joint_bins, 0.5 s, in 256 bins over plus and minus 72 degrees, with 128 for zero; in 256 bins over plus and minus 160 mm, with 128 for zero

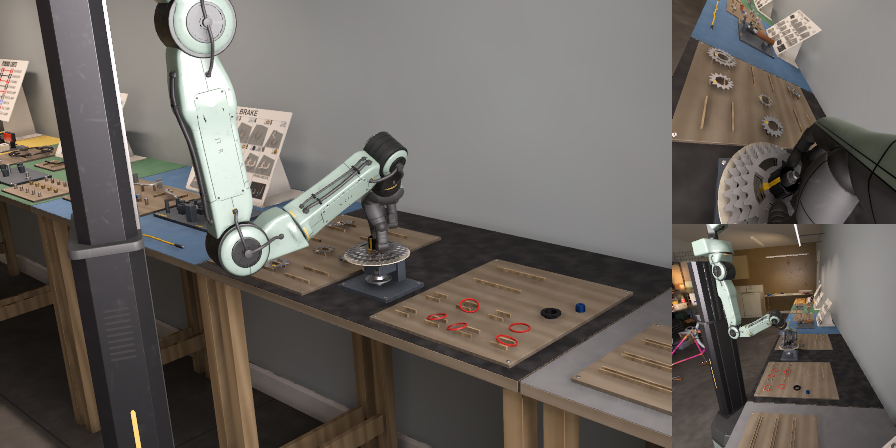R joints -11 -2 118 34 -98 -59, 434 192 90, 4 0 -100, 18 98 0, 31, tips 21 22 130, 22 90 130, 8 53 86, -13 50 76. Torso joints 751. Base. Camera -66 -1510 691, 22 93 -29, 96 -26 -8

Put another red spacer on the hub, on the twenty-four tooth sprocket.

128 129 129 128 127 129 68 128 128 128 128 128 128 128 128 129 128 128 129 128 128 128 128
